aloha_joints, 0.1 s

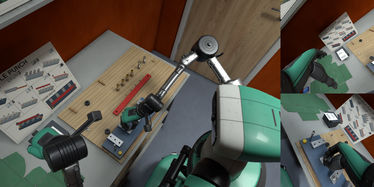R joints 124 26 -109 118 77 -56 70, 425 51 932, -12 0 -99, 87 49 -10, 4, tips 14 37 125, 23 57 125, 6 55 126, -10 42 59, -22 41 53. L joints 104 60 -41 96 75 -111 26, 491 338 1221, 0 0 -100, -100 0 0, 96, tips 15 12 123, 21 -106 124, 4 -106 125, -13 -107 122, -28 -104 102. Torso joints 206. Base. Camera 228 393 1813, 25 -50 -83, -83 -55 8
[1.814, 1.047, -0.712, 1.671, 1.316, -1.930, 0.456, 1.00, 0.015, 0.012, 0.123, 0.021, -0.106, 0.124, 0.004, -0.106, 0.125, -0.013, -0.107, 0.122, -0.028, -0.104, 0.102, 2.165, 0.462, -1.910, 2.065, 1.338, -0.979, 1.227, 0.04, 0.014, 0.037, 0.125, 0.023, 0.057, 0.125, 0.006, 0.055, 0.126, -0.010, 0.042, 0.059, -0.022, 0.041, 0.053, 0.206, 0.000, 0.000, 0.000]

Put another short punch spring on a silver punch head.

[1.814, 1.048, -0.712, 1.672, 1.316, -1.931, 0.457, 1.00, 0.015, 0.012, 0.123, 0.021, -0.106, 0.124, 0.004, -0.106, 0.125, -0.013, -0.107, 0.122, -0.028, -0.104, 0.102, 2.150, 0.463, -1.910, 2.048, 1.362, -0.974, 1.204, 0.00, 0.014, 0.043, 0.123, 0.023, 0.054, 0.125, 0.006, 0.052, 0.124, -0.010, 0.042, 0.059, -0.021, 0.041, 0.054, 0.206, 0.000, 0.000, 0.000]
